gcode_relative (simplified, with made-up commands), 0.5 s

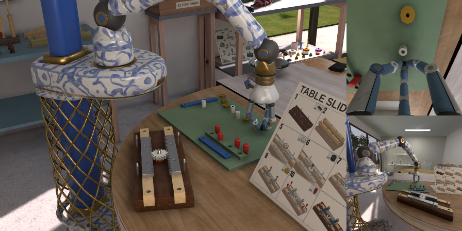R 613 13 799, 0 0 -100, 92 40 0, 12, tips 0 -13 146, 13 7 146, -13 7 146. Base. Camera 937 -1207 1426, -43 80 -42, 89 45 -4

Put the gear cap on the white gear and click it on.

G91 G1 X-51.2 Y-82.0 Z29.2 A0.0 B-0.2 C0.5 S0.0
